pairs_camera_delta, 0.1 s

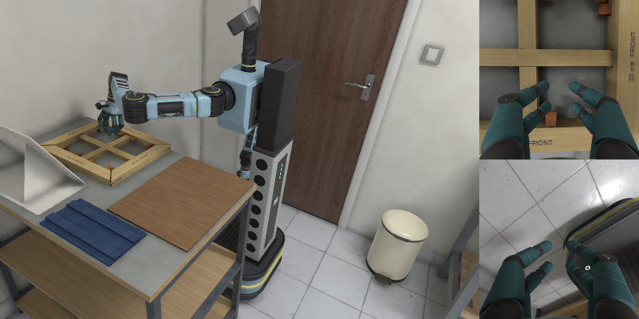R 24 165 2115, -8 85 53, 44 50 -74, 20, tips 19 -18 131, 19 18 131, -19 18 131, -19 -18 131. L -566 -125 1495, -28 92 29, -85 -37 37, 27, tips 19 22 131, 19 -22 131, -19 -20 131, -19 27 131. Base. Camera 1634, 8 -84 -53

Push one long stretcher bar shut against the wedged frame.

R: position x=+0 y=+0 z=+0 grip=+1 thumb thumb_x=+0 thumb_y=+0 thumb_z=+0 index index_x=+0 index_y=+0 index_z=+0 middle middle_x=+0 middle_y=+0 middle_z=+0 ring ring_x=+0 ring_y=+0 ring_z=+0 | L: position x=+12 y=+0 z=-14 rotation rx=-0.1 ry=+0.0 rz=-0.1 grip=-1 index index_x=+0 index_y=+0 index_z=+0 middle middle_x=+0 middle_y=+0 middle_z=+1 ring ring_x=+0 ring_y=+0 ring_z=+0 | base forward=+0 left=+0 turn_left=+0.0
